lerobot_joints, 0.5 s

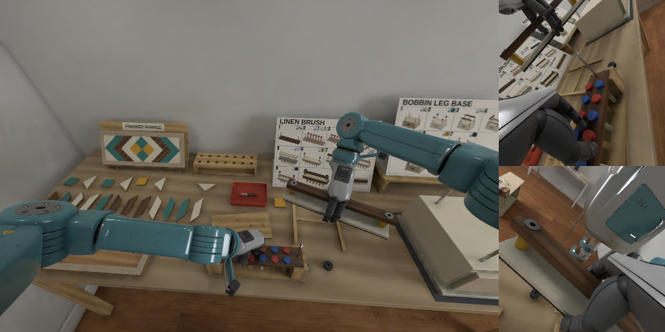R joints 86 29 -93 61 117 -101 -123, 468 -208 970, -1 -1 -100, -91 40 0, 50, tips 16 14 124, 21 79 126, 5 80 125. L joints 64 30 -99 114 25 -54 54, 376 13 854, 1 0 -100, -68 73 0, 13, tips 15 -27 124, 15 -67 125, 6 -43 65. Torso joints 362. Base. Camera 133 4 1425, 74 4 -67, 5 -100 0
{"right_j1.pos": 85.9, "right_j2.pos": 28.6, "right_j3.pos": -93.3, "right_j4.pos": 61.1, "right_j5.pos": 117.3, "right_j6.pos": -100.7, "right_j7.pos": -122.8, "right_grip.pos": 52, "right_thumb_x.pos": 16.2, "right_thumb_y.pos": 14.1, "right_thumb_z.pos": 124.3, "right_index_x.pos": 21.3, "right_index_y.pos": 79.2, "right_index_z.pos": 125.6, "right_middle_x.pos": 4.6, "right_middle_y.pos": 79.7, "right_middle_z.pos": 125.2, "left_j1.pos": 64.0, "left_j2.pos": 30.4, "left_j3.pos": -99.3, "left_j4.pos": 113.5, "left_j5.pos": 24.7, "left_j6.pos": -54.2, "left_j7.pos": 54.2, "left_grip.pos": 14, "left_thumb_x.pos": 15.4, "left_thumb_y.pos": -27.0, "left_thumb_z.pos": 124.5, "left_index_x.pos": 15.4, "left_index_y.pos": -66.5, "left_index_z.pos": 125.2, "left_middle_x.pos": 6.0, "left_middle_y.pos": -43.4, "left_middle_z.pos": 64.7, "t1.pos": 362.4, "forward.pos": 0.0, "left.pos": 0.0, "turn_left.pos": 0.0}

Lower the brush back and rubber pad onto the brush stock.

{"right_j1.pos": 86.0, "right_j2.pos": 28.6, "right_j3.pos": -93.3, "right_j4.pos": 61.3, "right_j5.pos": 117.4, "right_j6.pos": -100.7, "right_j7.pos": -122.7, "right_grip.pos": 37, "right_thumb_x.pos": 18.2, "right_thumb_y.pos": 37.8, "right_thumb_z.pos": 120.4, "right_index_x.pos": 20.2, "right_index_y.pos": 64.7, "right_index_z.pos": 123.3, "right_middle_x.pos": 3.8, "right_middle_y.pos": 72.8, "right_middle_z.pos": 123.8, "left_j1.pos": 66.4, "left_j2.pos": 31.7, "left_j3.pos": -97.7, "left_j4.pos": 117.5, "left_j5.pos": 27.7, "left_j6.pos": -56.6, "left_j7.pos": 53.9, "left_grip.pos": 14, "left_thumb_x.pos": 15.5, "left_thumb_y.pos": -26.1, "left_thumb_z.pos": 124.4, "left_index_x.pos": 15.4, "left_index_y.pos": -66.6, "left_index_z.pos": 125.1, "left_middle_x.pos": 6.1, "left_middle_y.pos": -43.3, "left_middle_z.pos": 73.5, "t1.pos": 362.5, "forward.pos": 0.0, "left.pos": 0.1, "turn_left.pos": 0.0}
